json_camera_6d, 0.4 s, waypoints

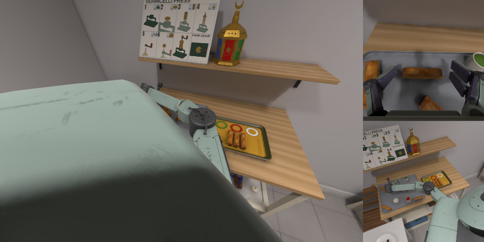R -100 -147 860, 34 3 94, 92 19 -34, 114. Base. Head 58 42. Camera 514, 0 -74 -67
{"arm": {"position": [-0.100, -0.147, 0.860], "rotation": [0.190, -0.981, -0.041, 0.920, 0.193, -0.343], "gripper": 0.114}, "base": [0.000, 0.000, 0.000], "head": [1.014, 0.740]}

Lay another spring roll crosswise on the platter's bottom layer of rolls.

{"arm": {"position": [-0.100, -0.138, 0.870], "rotation": [0.182, -0.982, -0.038, 0.925, 0.185, -0.331], "gripper": 0.095}, "base": [0.000, 0.000, 0.000], "head": [1.013, 0.741]}
